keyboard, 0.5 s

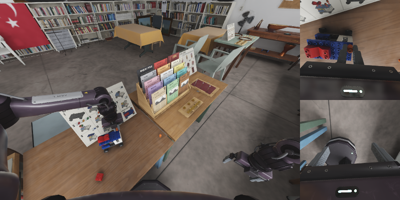R 449 613 102, 0 100 -1, 77 0 -63, 110. L -216 594 318, 0 100 0, 93 0 38, 14. Base. Head 0 46. Camera 717, 0 72 70, 100 0 0

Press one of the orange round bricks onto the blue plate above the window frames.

L> f6 x14
